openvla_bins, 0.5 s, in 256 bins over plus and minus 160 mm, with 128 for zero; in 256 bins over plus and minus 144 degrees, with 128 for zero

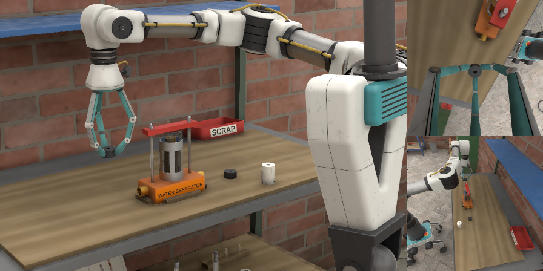R -219 33 1560, 1 96 28, 47 25 -85, 27, tips 0 -20 199, 17 10 199, -17 10 199. Base. Camera 637, -1 -96 -29

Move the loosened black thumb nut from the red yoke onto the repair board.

122 202 145 128 159 137 18 128 128 128 128 128 128 128 128 128 128 128 128
